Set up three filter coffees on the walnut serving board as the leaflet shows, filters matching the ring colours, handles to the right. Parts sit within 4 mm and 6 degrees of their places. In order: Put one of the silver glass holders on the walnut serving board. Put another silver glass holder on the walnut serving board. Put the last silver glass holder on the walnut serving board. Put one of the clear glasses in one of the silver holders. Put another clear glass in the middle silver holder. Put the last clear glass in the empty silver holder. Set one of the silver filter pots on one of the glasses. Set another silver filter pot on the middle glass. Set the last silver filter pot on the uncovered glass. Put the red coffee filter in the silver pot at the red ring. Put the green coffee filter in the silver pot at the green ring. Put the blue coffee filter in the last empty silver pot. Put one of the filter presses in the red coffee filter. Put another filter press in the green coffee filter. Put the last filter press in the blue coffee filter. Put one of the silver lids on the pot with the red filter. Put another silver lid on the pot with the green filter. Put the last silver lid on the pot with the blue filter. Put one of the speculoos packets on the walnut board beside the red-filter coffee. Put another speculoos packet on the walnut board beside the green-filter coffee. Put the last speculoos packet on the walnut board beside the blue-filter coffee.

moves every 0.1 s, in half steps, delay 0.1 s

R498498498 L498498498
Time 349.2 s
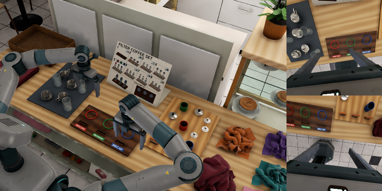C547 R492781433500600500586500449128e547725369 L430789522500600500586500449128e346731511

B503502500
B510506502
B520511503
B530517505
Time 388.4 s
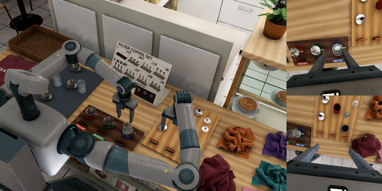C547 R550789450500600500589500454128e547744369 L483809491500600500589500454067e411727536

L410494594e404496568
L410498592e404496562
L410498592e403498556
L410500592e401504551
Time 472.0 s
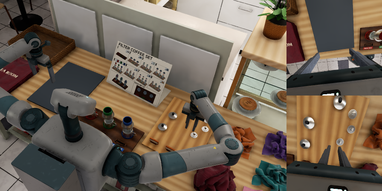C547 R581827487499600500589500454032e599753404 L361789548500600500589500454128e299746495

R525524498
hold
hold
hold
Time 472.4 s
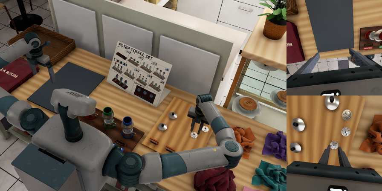C547 R588832487500600500589500454032e599755403 L361789548500600500589500454128e299746495

R500508500
R500518500
R498526500
R498526500
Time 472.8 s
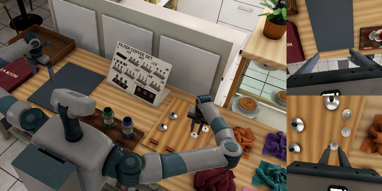C547 R588834487500600500589500454032e599756403 L361789548500600500589500454128e299746495

R498520500
R500512498
hold
hold
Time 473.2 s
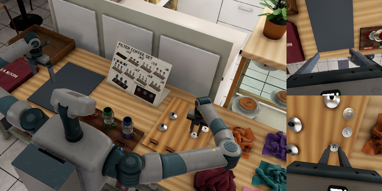C547 R587838487500600500589500454032e599758404 L361789548500600500589500454128e299746495

R500500498500500500468
hold
hold
hold
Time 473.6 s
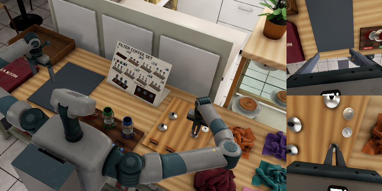C547 R588838487500600500589500454011e599758404 L361789548500600500589500454128e299746495

R498496498
R492486499
R481472503
R450458509
R418450516
R393450519
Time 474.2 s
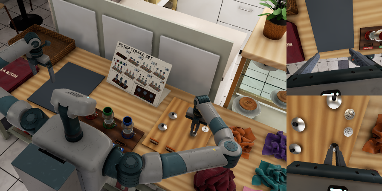C547 R584834488500600500589500454011e599757405 L362789548500600500589500454128e299746495

R384450522e483480558
R380454523e480476564 Le502494502
R380456523
R380458523
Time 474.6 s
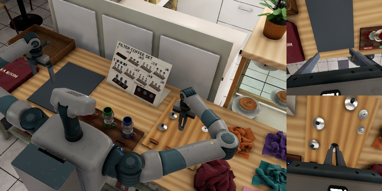C547 R564825492501600500589499454011e596753414 L361789548500600500589500454128e299745495

R380458523
R378460523
R378460523
R378462523e450476587
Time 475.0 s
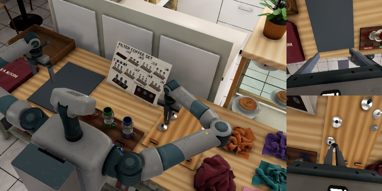C547 R542818497501600500589499454011e591750427 L361789548500600500589500454128e299745494

R378462523
R378462523
R378462521
R378464523
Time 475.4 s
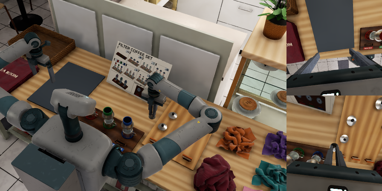C547 R520812502501600500589499454011e581745443 L361789548500600500589500454128e299746495

R378466523
R376468522
R376468522e413474576
R376468522
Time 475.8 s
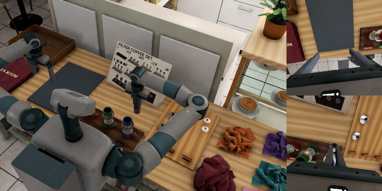C547 R498806506501600499589499454011e568742458 L361789548500600500589500454128e300746495

R378468523
R376472522
R376472524
R376474524
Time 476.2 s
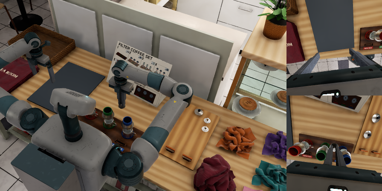C547 R476801511501600499589499454011e550737471 L361789548500600500589500454128e299746495

R376476524
R376480522
R376482522
R376490522
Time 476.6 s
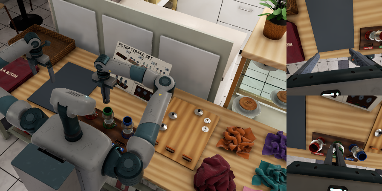C547 R453797515501600499589499454011e530734480 L361789548500600500589500454128e300746495

R384500522
R412514515
R446522509
R475518504
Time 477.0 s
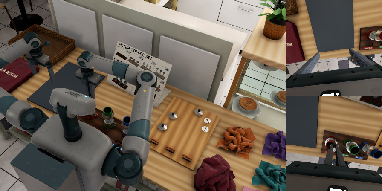C547 R433796520501600499589499454011e510733485 L361789548500600500589500454128e300746495

hold
hold
hold
R501498496
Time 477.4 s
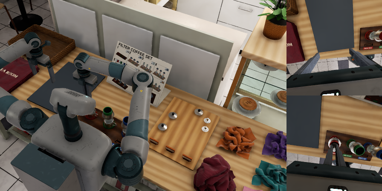C547 R429799520500600500589500454011e507735485 L362789548500600500589500454128e300746495

R501500496
R503508496
R502514498
R502518498
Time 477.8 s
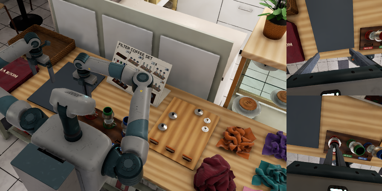C547 R429799520500600500589500454011e507735485 L361789548500600500589500454128e300746495

R501520496
R501522496
R501522496502500500500
R500524498
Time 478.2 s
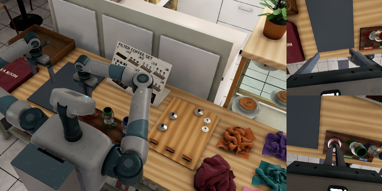C547 R429803520500600500589500454011e507738486 L361789548500600500589500454128e300746495

R500524498
R501520496
R501516496
hold
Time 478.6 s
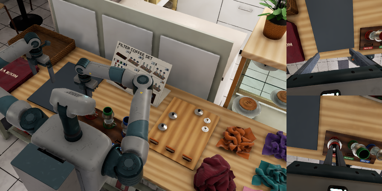C547 R429808520500600500589500454011e507740486 L361789548500600500589500454128e300746495

R502504498500500500510
R502500498500500500503
hold
R500492498
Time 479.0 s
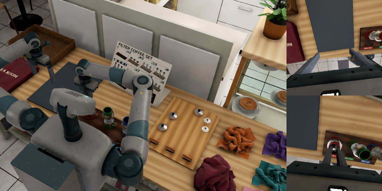C547 R429809520500600500589500454015e507741486 L361789548500600500589500454128e300746495

R500482498
R501472496
R501470496
R501478496
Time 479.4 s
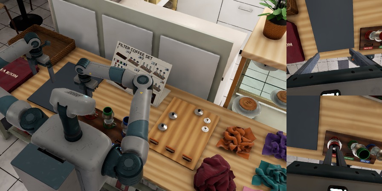C547 R429807521500600500589500454014e507740486 L361789548500600500589500454128e300746495

hold
hold
hold
R513488496
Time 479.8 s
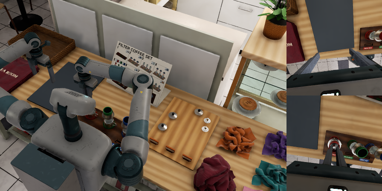C547 R429805520500600500589500454014e507738486 L361789548500600500589500454128e300746495

R531482495
R568480496500502500500
R600486496500504500500
R623494494
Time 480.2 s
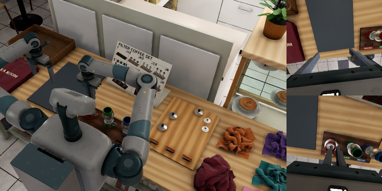C547 R437802520500600500589500454014e512737485 L361789548500600500589500454128e300746495

R631502493500504500517
R633506493
R631508493500504500500
R631510493498504500500
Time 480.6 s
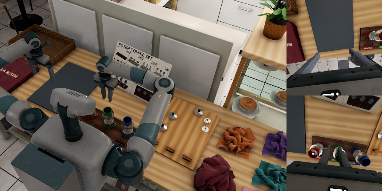C547 R460803520500600501588501452031e532738479 L361789548500600500589500454128e300746495

R634514492498504500500
R634516492
R633516493500504500500e590506443
R633516493e581508443
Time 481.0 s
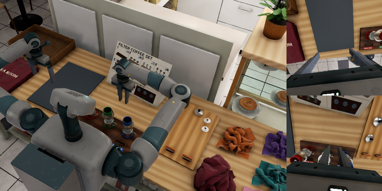C547 R484805519499600500587501450031e551740470 L361789548500600500589500454128e299746495

R633516493500504498500
R633518493
R633518493500504498500
R633518493500504500500
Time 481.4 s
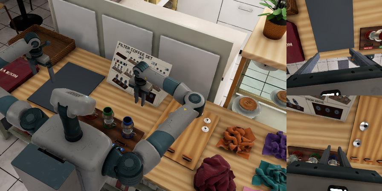C547 R507809518500600500585500448031e566742459 L361789548500600500589500454128e299746495

R631520493500504500500
R631520493500504500500
R631520493500504498500
R633522493500504498500
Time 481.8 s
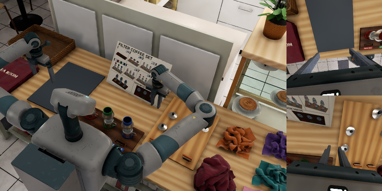C547 R531813518499600500584501446031e578745448 L361789548500600500589500454128e299746495

R631522493
R631524493500504498500
R631524493
R633524493500504498500e519508463
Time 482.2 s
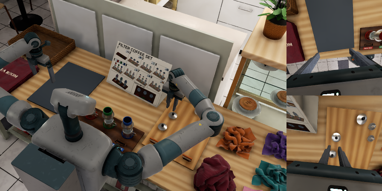C547 R555817517500600500583500444031e585748438 L361789548500600500589500454128e299746495

R631524493
R631524495500504500500
R631526493
R631530493500504498500
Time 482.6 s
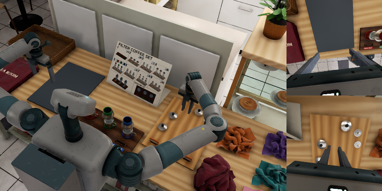C547 R578822516499600500582500443031e588750432 L361789548500600500589500454128e299746495

R629532493502504498500
R627532494502504498500
R619532495502504498500
R592532496
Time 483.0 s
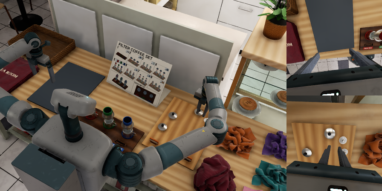C547 R601828516499600500581501441031e589754431 L361789548500600500589500454128e299746495

R562526497501502496500
R531516499
hold
hold
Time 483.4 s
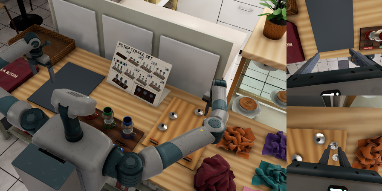C547 R612832515500600500580500440031e587756434 L361789548500600500589500454128e299746495

hold
R498508498
R498518498
R498528498
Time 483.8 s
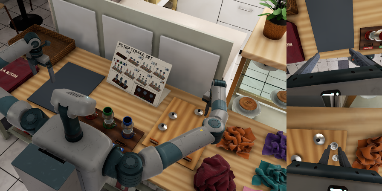C547 R612833515500600500580500440031e587757434 L361789548500600500589500454128e299746495

R498528498
R498522498
R500514498
hold
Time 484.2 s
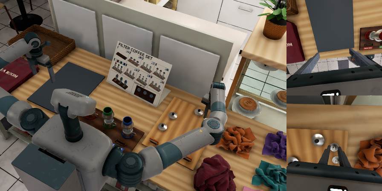C547 R612838515500600500580500440031e587759434 L361789548500600500589500454128e299746495

hold
hold
R498498498500500500468
hold
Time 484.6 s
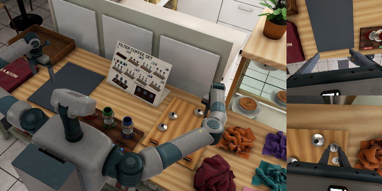C547 R612838516500600500580500440031e587760434 L361789548500600500589500454128e299746495

hold
hold
R496490497
R489478496
R467464494500498500500
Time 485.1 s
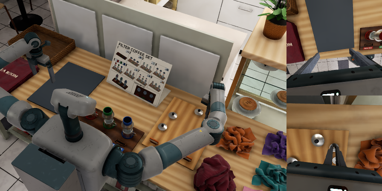C547 R612838516500600500580500440011e587760434 L361789548500600500589500454128e299746495

R430456492500496502500
R401454488500496502500
R382454487500496502500
R377456486500496502500e508472489
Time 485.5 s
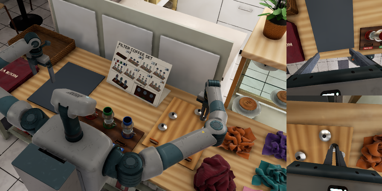C547 R601831515501600500581500441011e589756430 L361789548500600500589500454128e299746495

R374458488500496502500e502474498 Le503496505
R374460488500496502500
R372460487500496502500
R372464487500496502500
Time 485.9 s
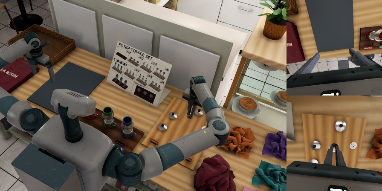C547 R579824513501600501582499443011e591751428 L361789548500600500589500454128e299746495

R372464489500496502500
R370464489
R370464487500496502500
R370464487500496502500
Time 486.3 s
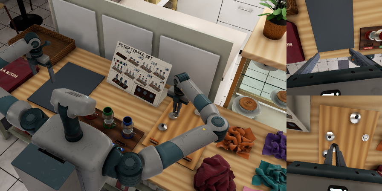C547 R557818511501600501584499445011e589748432 L361789548500600500589500454128e299746495

R372466487500496502500
R372468487498496502500e461476556
R372468487498496502500
R372468487500496502500
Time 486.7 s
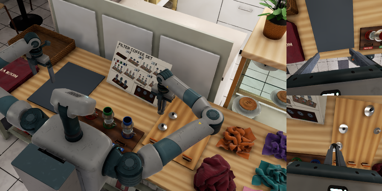C547 R533812509501600501585500447011e583745440 L361789548500600500589500454128e299746495

R372468487500496502500
R373468485500496502500
R374470488500496502500
R372472487500496502500
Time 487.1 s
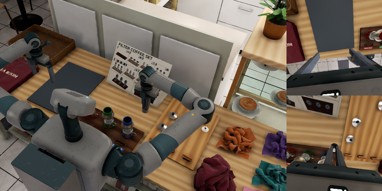C547 R510806507501600500586500449011e574741451 L361789548500600500589500454128e299746495

R372472487500496502500
R373472485500496500500
R373474485500496500500e411474563
R372478487500496502500e410476559
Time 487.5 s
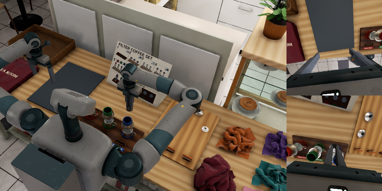C547 R487802506500600500587499451011e561737463 L361789548500600500589500454128e300746495

R374482488502496502500
R390488488502496502500
R419496489
R452502493500498502500
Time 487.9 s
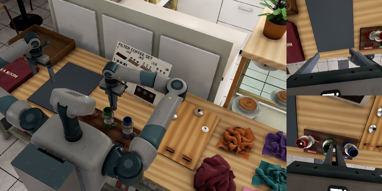C547 R465798504500600500588500453011e544733473 L361789548500600500589500454128e300746495

R478502496
hold
hold
hold
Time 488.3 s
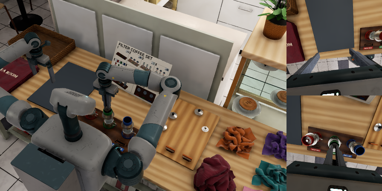C547 R459799503500600500589500454011e539733476 L361789548500600500589500454128e300746495

hold
R501508496
R501516496
R501520496
R501520496
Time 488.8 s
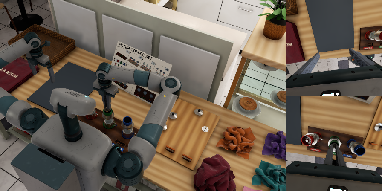C547 R458800503500600500589500454011e539734476 L361789548500600500589500454128e300746495

R500520498
R500524498
R502526498
R503526496
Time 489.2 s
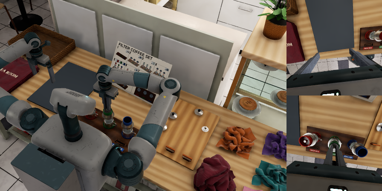C547 R458804503500600500589500454011e539737476 L361789548500600500589500454128e300746495

R501520496
R500514498
R500508498
R500504498500500500510
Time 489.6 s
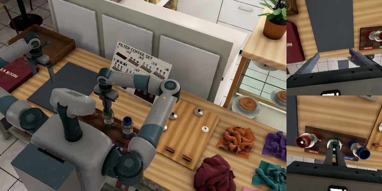C547 R459809503500600500589500454011e540739477 L361789548500600500589500454128e300746495

R501502496500500500503
R501500496
R501492496
R500482498
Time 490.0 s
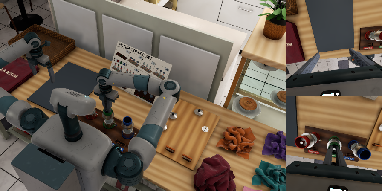C547 R458809503500600500589500454014e539740477 L361789548500600500589500454128e300746495

R500472498
R500470498
R500478498
hold
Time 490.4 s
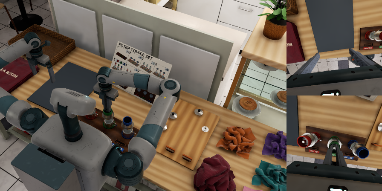C547 R458806503500600500589500454014e539738476 L361789548500600500589500454128e300746495

hold
hold
R513488496
R531482495
